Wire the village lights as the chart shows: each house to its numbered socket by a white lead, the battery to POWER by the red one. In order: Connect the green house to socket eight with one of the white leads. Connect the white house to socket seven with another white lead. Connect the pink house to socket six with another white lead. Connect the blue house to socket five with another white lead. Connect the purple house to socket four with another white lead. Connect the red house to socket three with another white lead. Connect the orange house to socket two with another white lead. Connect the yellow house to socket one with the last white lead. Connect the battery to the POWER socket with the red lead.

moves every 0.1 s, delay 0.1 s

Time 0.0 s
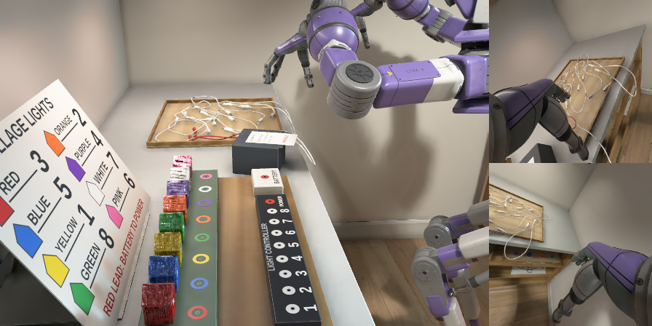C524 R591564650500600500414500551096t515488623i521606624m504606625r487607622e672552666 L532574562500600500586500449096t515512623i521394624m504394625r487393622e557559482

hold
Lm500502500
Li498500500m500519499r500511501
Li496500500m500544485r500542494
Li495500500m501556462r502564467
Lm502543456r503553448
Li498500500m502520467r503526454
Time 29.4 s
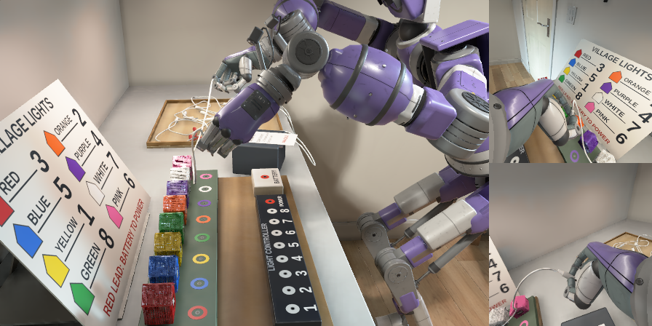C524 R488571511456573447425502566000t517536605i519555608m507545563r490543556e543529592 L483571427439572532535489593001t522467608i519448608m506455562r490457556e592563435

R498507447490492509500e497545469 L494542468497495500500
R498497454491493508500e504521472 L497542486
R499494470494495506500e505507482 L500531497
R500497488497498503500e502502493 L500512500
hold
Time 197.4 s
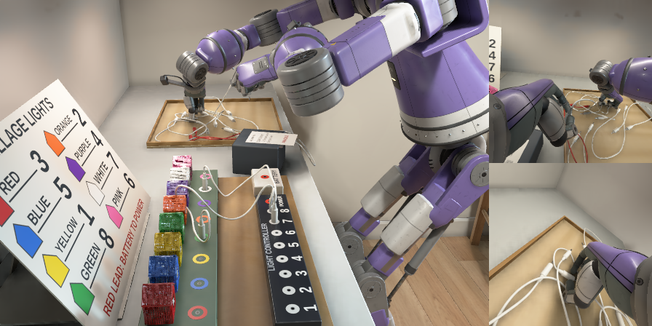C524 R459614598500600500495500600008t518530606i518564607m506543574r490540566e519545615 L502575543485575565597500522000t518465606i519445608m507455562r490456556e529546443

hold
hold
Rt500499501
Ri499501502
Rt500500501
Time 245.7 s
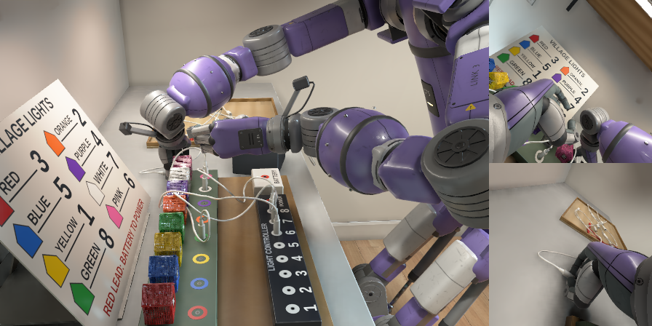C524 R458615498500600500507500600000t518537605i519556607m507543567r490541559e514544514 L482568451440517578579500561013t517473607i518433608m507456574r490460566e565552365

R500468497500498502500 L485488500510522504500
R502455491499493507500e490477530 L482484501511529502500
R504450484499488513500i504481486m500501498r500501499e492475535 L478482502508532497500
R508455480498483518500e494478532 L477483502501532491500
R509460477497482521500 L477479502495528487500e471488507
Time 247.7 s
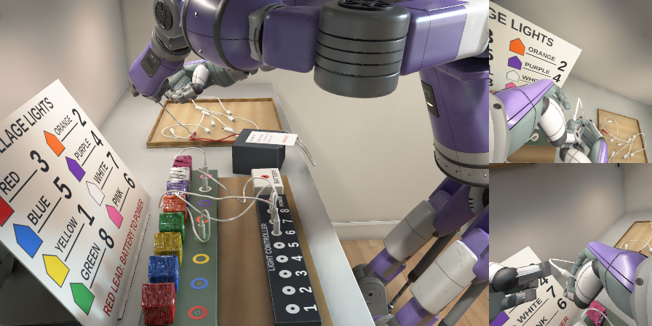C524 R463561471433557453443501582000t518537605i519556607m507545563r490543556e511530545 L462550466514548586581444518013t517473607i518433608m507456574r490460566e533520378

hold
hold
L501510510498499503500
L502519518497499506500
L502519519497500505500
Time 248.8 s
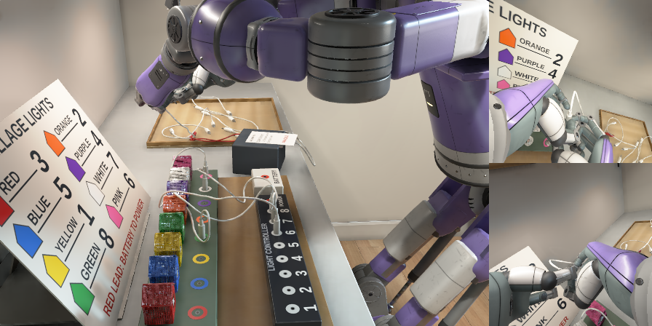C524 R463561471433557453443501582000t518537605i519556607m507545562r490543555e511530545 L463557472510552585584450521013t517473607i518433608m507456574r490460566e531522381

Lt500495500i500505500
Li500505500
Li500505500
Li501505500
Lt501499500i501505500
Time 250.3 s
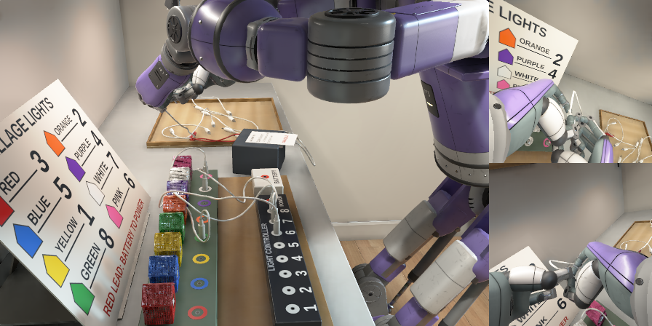C524 R463561471433557453443501582000t518537605i519555607m507545562r490543555e511530545 L463557472510552585584450521000t518465606i519444608m507456570r490460562e531522381

Lm500500497r500499497
Rt501513494i503485489
Rt500505498i501494497 Li504521485m500500497r500499497
Rt500499500i500501500e501506501
Lm500500497r500499498
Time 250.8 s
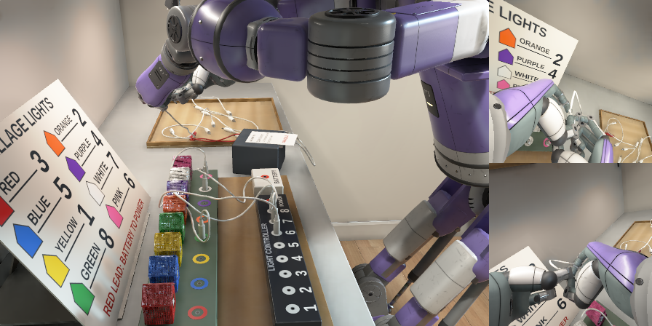C524 R463561471433557453443501582000t518536606i519556608m507545562r490543555e511530545 L463557472510552585584450521000t518465606i519444608m507456566r490458558e531522381

Rt500498500i500502500
Rt500498501i500502500
Rt500494500i499507500m500499502r500499502
Rt499487500i498514499m500499505r500499505
Rt499485501i498516499m500499506r500499506 Lt502481488i504519485m500499499r500499499
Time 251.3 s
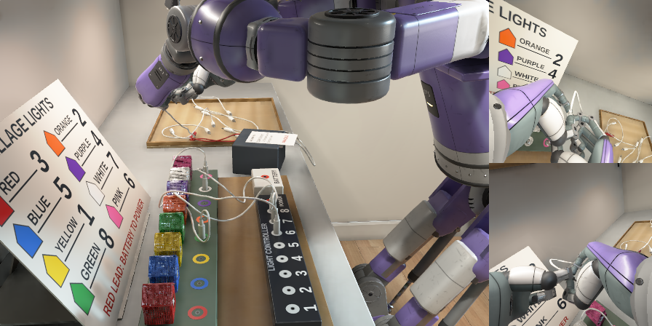C524 R463561471433557453443501582007t518531606i518562608m507545563r490543556e512532545 L463557472510552585584450521000t518465606i519444609m507456563r490458556e531523381

Rt498486505i498517504m500500506r500499505 Lt502486492i503516489
Rt498489505i498511505m500500506r500499505 Lt501490495i502512492m500499498
Rm500500505r500499504 Lt501491495i502511492m500500499
Rt499497501m500499504r500499504
Rr500499502 Li501511493m500500501
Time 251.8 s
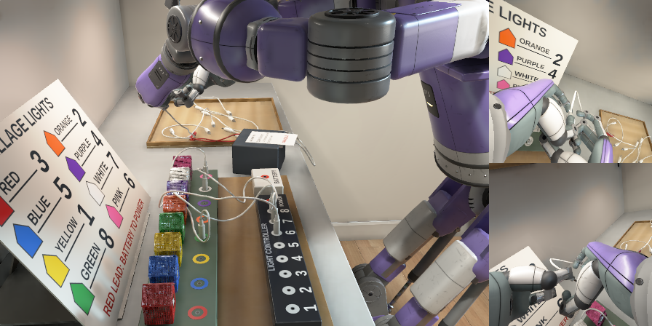C524 R463561471433557453443501582035t515513611i515581612m507544573r490541564e512532545 L463557472510552585584450521000t517465606i521445608m507455562r490457555e531523381

hold
Re501504500
Re502508500
hold
R502498502e502509502 L499499498
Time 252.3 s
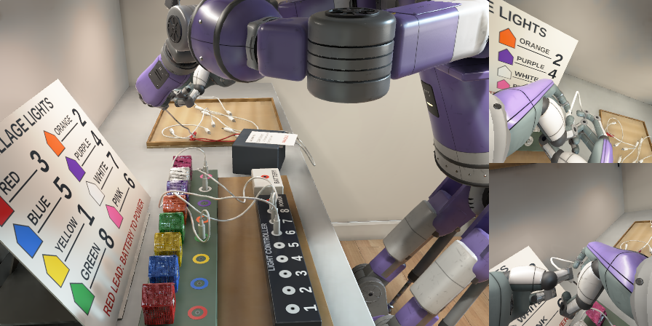C524 R463561471433558453443501582034t515513611i515581612m507543574r490540566e512533545 L463557472510552585584450521000t517465606i519445608m507455562r490457555e531522381

R513492511501499500500e505509511 L492496488498500501500
R523487521502497500500 L489491476494499504500
R521491531508490498500 L509488468486498511500
R513501537515482495500 L535489464480497518500
R506508540520477494500e527478558 L550489462480495524500
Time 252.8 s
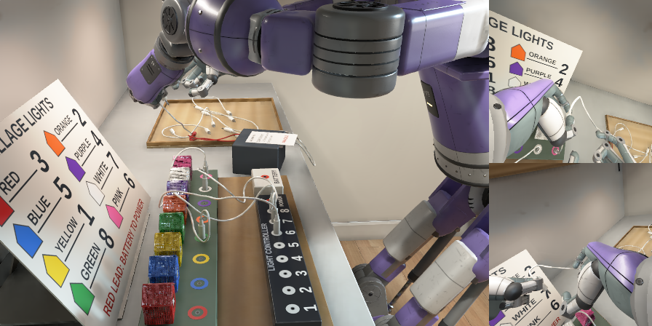C524 R470558478436560452438498579034t515513611i515581612m507543574r490540566e515534555 L462555463505560580587458526000t517465606i519445608m507455563r490457555e534520377

R502511538520476493500e530476554 L550490463484495525500t503489495i503512492r500500501
R500512536520476493500e532479547 L539494470490496519500t503487494i503514491
R500513536520475493500e534482541 L528498474495498512500t503485492i504516489
R500512536520475493500 L520500478498499505500t503483491i504517488
R500512537520475493500 L517501477499500502500i504516488
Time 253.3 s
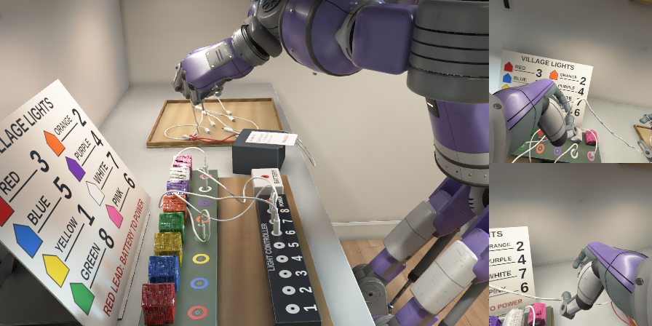C524 R473564497464583457411484543034t515513611i515581612m507543574r490540566e530524580 L482551446475574562592498539000t518465606i519446608m507455563r490457556e555518361

R500513536520476493500 L515502477t502488495i503512492m500500499r500500499
R500513535521476493500 L515501477t502492497i502510494
R500513534521476493500 L515501477
R501512533520476493500 L515501477
R501512532518478494500 L514502479
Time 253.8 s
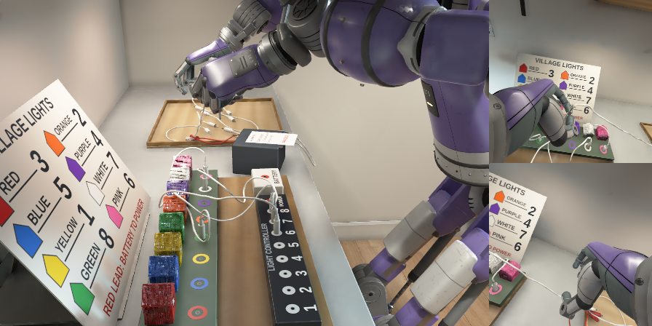C524 R474571516490597480401489496034t515513611i515581612m507543574r490540566e543518591 L490552434474574561592500539000t518465606i520445608m507455562r490457555e571518354

R501510526515481495500e505492503 L512501482
R500506515510488497500 L507501489
R500502506
hold
hold
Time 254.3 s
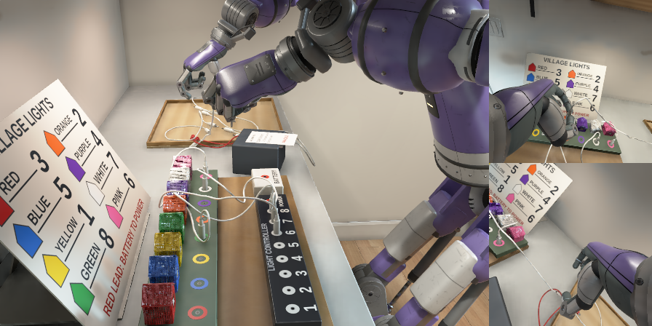C524 R475575528499600500405499469034t515513611i515581612m507543574r490540566e546515593 L495552427474574562592500539000t518465606i521446608m507455562r490457555e582519352

hold
hold
hold
hold
hold
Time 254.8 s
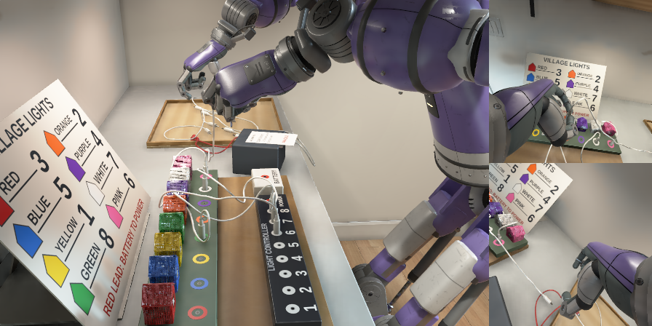C524 R475575528499600500405499469034t515513611i515581612m507543574r490540566e546516593 L495552427474574562592500539000t518465606i521446608m507455562r490457555e582519352

hold
hold
hold
hold
hold
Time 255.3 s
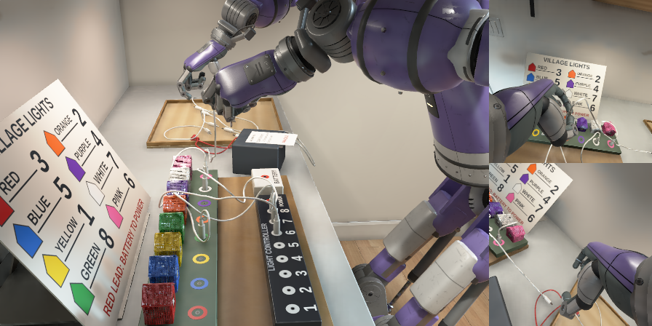C524 R475575528499600500405499469034t515513611i515581612m507543574r490540566e546516593 L494552427474574562592500539000t518465606i521446608m507455562r490457555e582519352

hold
hold
hold
hold
Lt503491497i500511493m500500501
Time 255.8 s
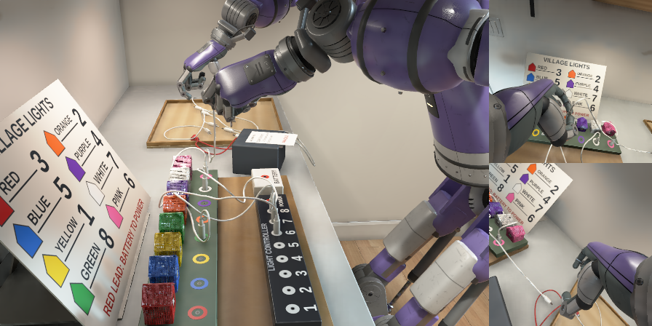C524 R475575528499600500405499469034t515513611i515581612m507543574r490540566e546516593 L494552427474574562592500539000t518465606i521446608m507455562r490457555e582519352

hold
R500509502500502500500t501505495i501495495
R500524505500505500500t502511495i502489495
R500541509500509499500t502511496i502489496
R500552511500511499500t501510499i501490500
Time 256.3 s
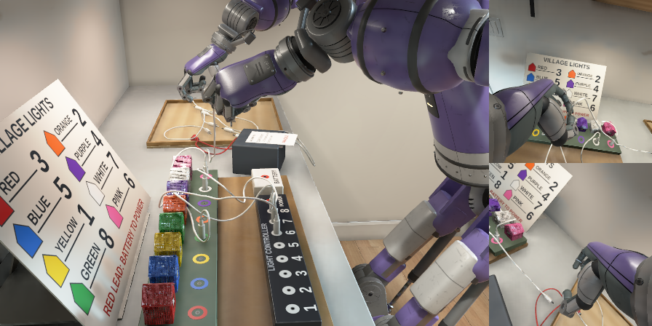C524 R475582529500600500404500474024t516519607i516574608m507543574r490540566e545519593 L495552427474574562592500539000t519466606i522446608m507455562r490457555e582519352

R500553511500511500500t501507499i501495500
R501547510500510500500t500504500i500498500e495517495
R501533507500507500500t500499499i501495498m500500499r500500499e496511496
R500516503t499496500i500498500m499500500r500500501
R501505501500501501500t500501500r500500501
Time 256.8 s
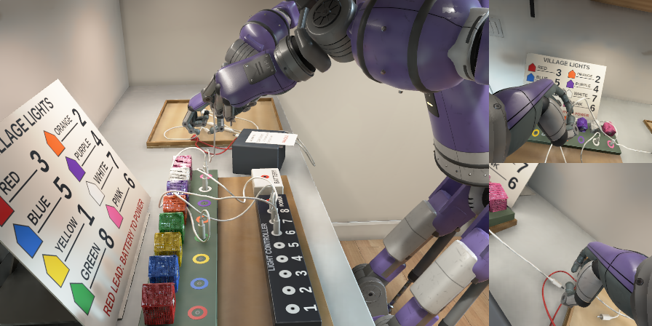C524 R475604534501600500401501489012t517527606i518565607m507543574r490540566e543526591 L494552427474574562592500539000t519466606i522446608m507455563r490457555e582518352

Rt501506498i501495498m500500499r500500499
Rt501501500i500501500m500500501r500500499
Rt500501500i500498500
Rt500499501i499503501r500500501
Ri500501501
